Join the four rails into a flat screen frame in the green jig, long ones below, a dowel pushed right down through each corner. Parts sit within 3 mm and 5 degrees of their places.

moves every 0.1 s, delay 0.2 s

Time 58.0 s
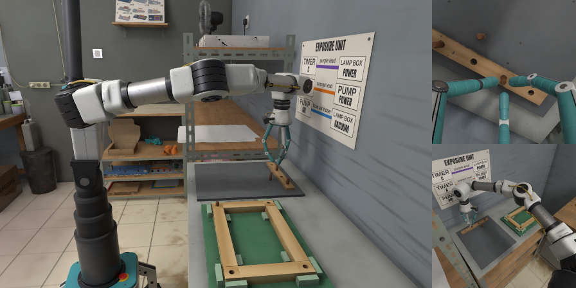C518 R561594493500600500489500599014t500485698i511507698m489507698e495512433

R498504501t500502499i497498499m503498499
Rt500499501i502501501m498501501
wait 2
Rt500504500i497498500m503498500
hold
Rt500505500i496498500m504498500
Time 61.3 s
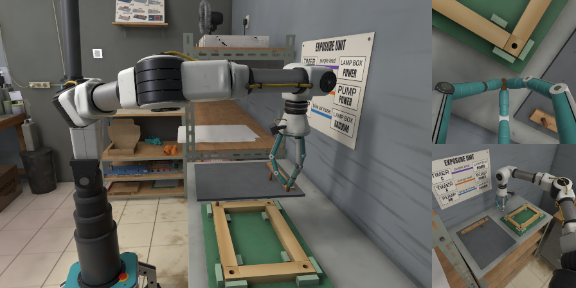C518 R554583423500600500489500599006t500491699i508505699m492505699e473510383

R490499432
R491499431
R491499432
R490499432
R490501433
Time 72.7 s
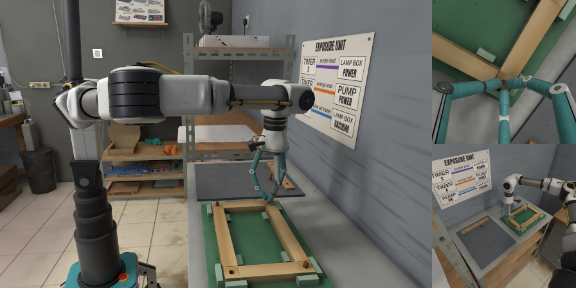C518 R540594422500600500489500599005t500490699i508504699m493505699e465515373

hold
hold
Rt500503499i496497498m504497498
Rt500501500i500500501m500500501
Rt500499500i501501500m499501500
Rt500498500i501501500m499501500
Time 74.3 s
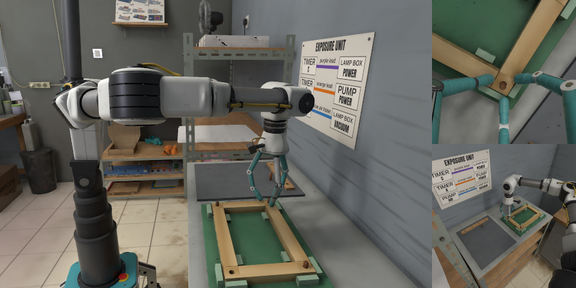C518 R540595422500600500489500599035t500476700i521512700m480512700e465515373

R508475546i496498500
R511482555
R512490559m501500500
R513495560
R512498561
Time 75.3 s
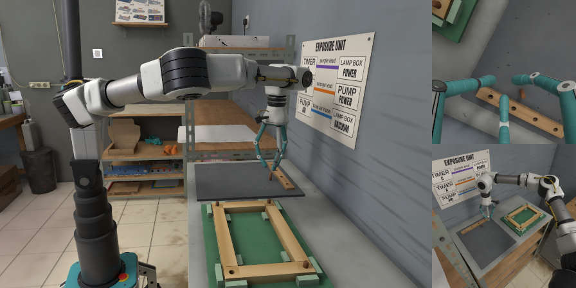C518 R549585464499600500489500599027t500480700i517510700m483510700e484506401

R503515520
R501509509
hold
hold
hold
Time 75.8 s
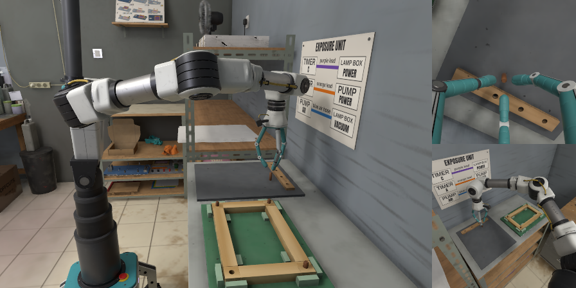C518 R552591476499600500490500599027t500480700i517510700m483510700e489508413

R498506500t500505500i496498500m504497500
R498513500t500505498i494497498m506497498
R497518500t500502500i498499500m502499500
R498517501t500502499i498499499m502499499
R498511501t500507499i492495498m508495498
R498505501t500501500i499499500m501499500
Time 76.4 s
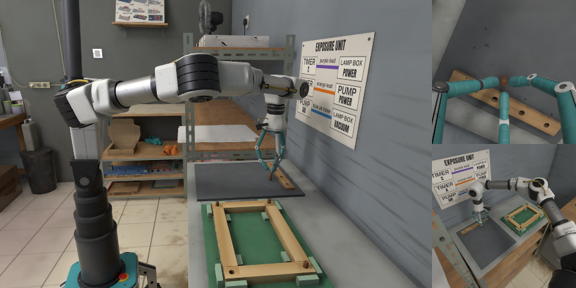C518 R552595476500600500489500599017t500484699i513508699m487508699e490510412

Rt500504499i494497498m506496498
Rt500496501i505503502m495503502
Rt500498501i504502502m496502502
Rt500499501i502501501m499501501
Rt500505499i493496498m507496498
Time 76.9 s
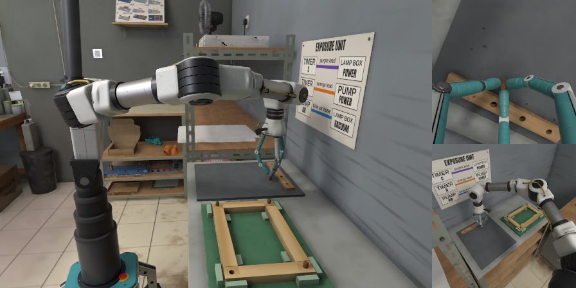C518 R552598476500600500489500599009t500488698i509505698m491505698e490511412

Rt500502500i498499500m502499500
Ri501501500
Rt500503499i497498499m503498499
Rt500508497i490494496m510494496
hold
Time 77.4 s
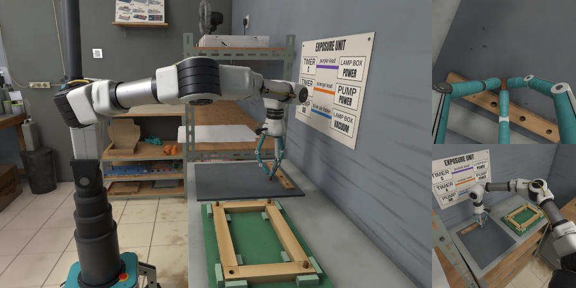C518 R552598476500600500489500599010t500488699i510506699m491505699e490511412

hold
hold
hold
R498486500
R497474496
R493463484
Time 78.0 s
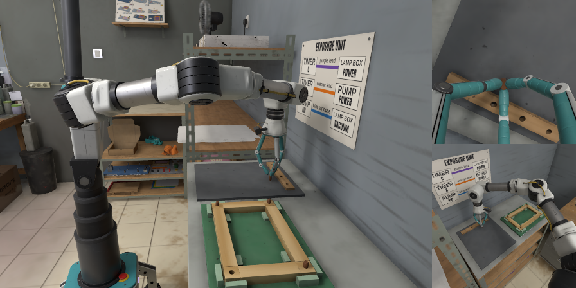C518 R552598476500600500489500599006t500490698i508505698m492504698e490511412

R487462468
R482470453
R478481444
R476491439e471501450
R476496438e469505451
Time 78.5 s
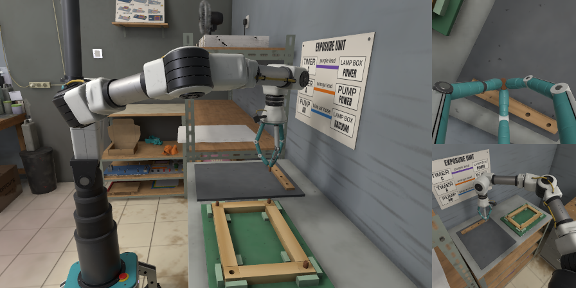C518 R548584464500600500489500599006t500490698i508505698m493504698e485506403

R476498438e467507453
R476499438
R476499439
R476499439
R476498439
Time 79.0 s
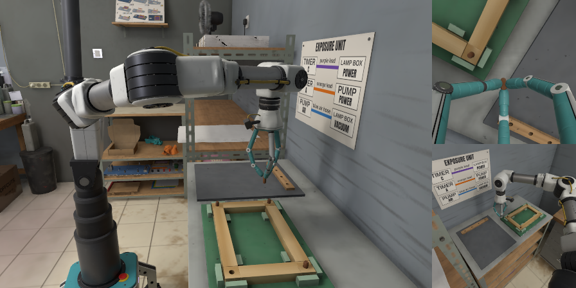C518 R538583437500600501489499599006t500490698i508505698m493504698e471508381

R476498438
R476498438
R476499438
R476499439
R476499439
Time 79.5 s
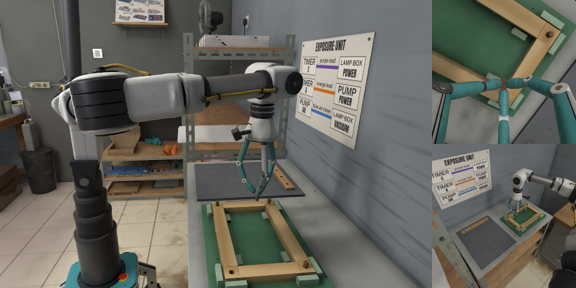C518 R529583410500600501489499599006t500490698i508505698m493504698e454516364

R476499439
R476499438
R476498438
R476499439
R476502440
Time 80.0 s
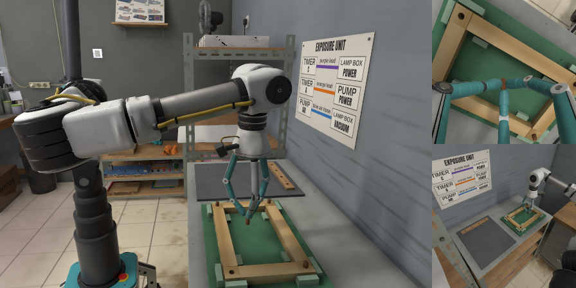C518 R519583383500600501489499599006t500490698i508505698m493504698e437528354

R478505443e476523494
R482510454e481520496
R487513468e487517498
R492511484
hold
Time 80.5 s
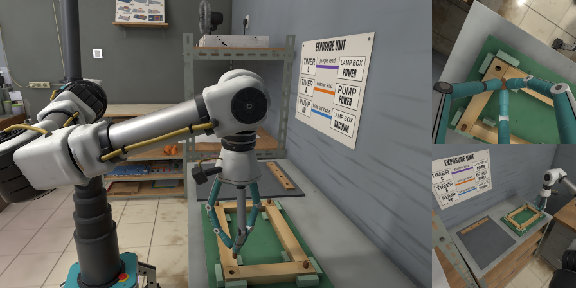C518 R511586358500600501490499599006t500490698i508505698m493504698e425538350

hold
hold
R499498501
hold
R499500502
R500502502
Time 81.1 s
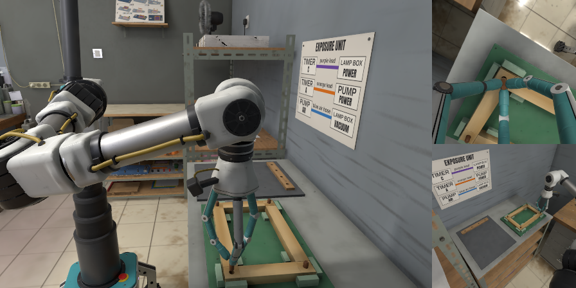C518 R509588356500600500489500599006t500490698i508505698m493504698e423540350

R499503502
R499504502
R499505501
R499505501
R499505500
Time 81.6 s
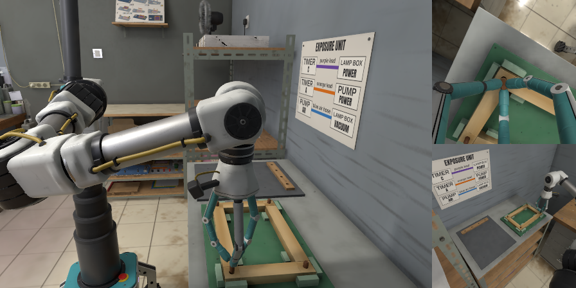C518 R510590356500600500489500599006t500490698i508505698m493504698e423541350

R499505501
R498506501
R498506501
R499506501
R499505501
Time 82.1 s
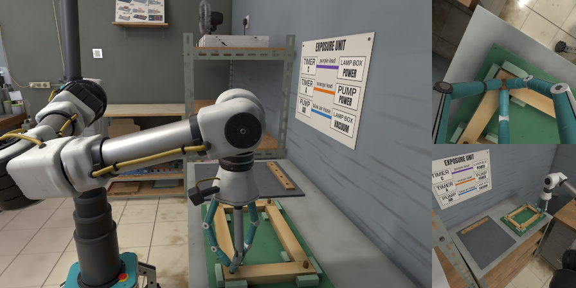C518 R510593356500600500489500599006t500490698i508505698m493504698e423541350

hold
hold
hold
hold
Rt500503499i496497498m504498498
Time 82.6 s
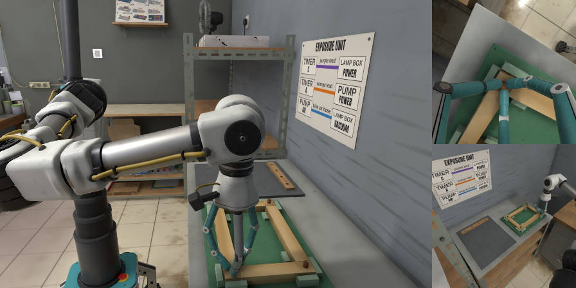C518 R510595356500600500489500599006t500490698i508505698m493504698e422541350

Rt500501500i500500501m500500501
Rt500499500i501501500m499500500
Rt500498500i501501500m499501500
Rt500497500i502501499m498501499
Rt500497500i502501500m498501500
Rt500494500i506503500m493504500
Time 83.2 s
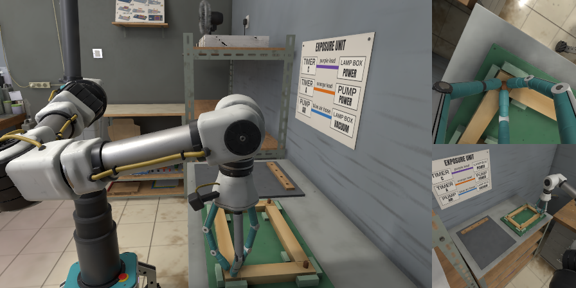C518 R510595356500600500489500599008t500489698i509506699m491505699e422541350

Rt500495501i506503501m494504501
Rt500496501i505503501m495503501
Rt500498501
R498494501m499501500
R498484501t500499500
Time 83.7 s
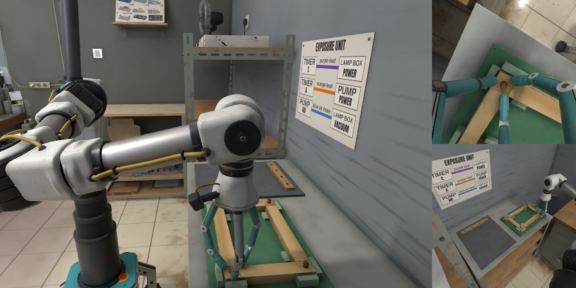C518 R510595356500600500489500599024t500482699i516509699m484509699e422541350

R499471501
R499458501
R499450501
R499446501
R498453501
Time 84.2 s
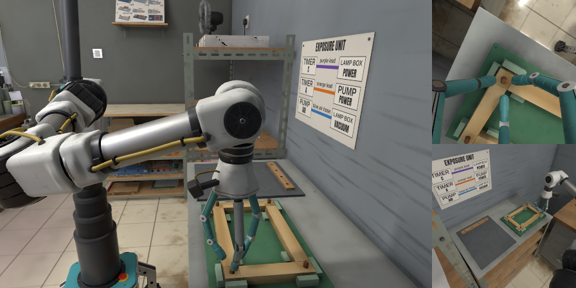C518 R510587356500600500490500599026t500480699i517510699m483510699e423540350

R499465501
R498478500
R499484500
R499489501
hold
